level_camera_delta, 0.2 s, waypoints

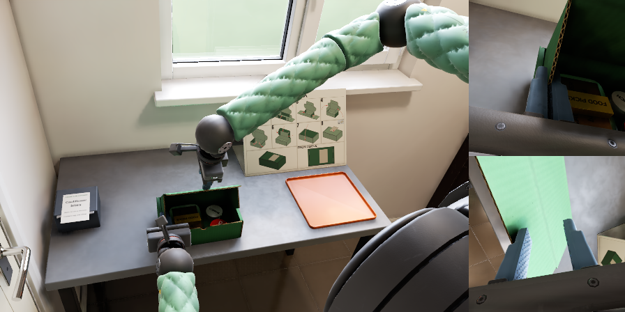R -19 688 767, -9 94 34, -26 -35 90, 38. L -127 826 744, -26 21 94, 97 0 26, 2. Base. Camera 926, 5 62 78, 100 -9 0

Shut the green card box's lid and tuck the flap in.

R500520496497500500501 L501500500499499500498
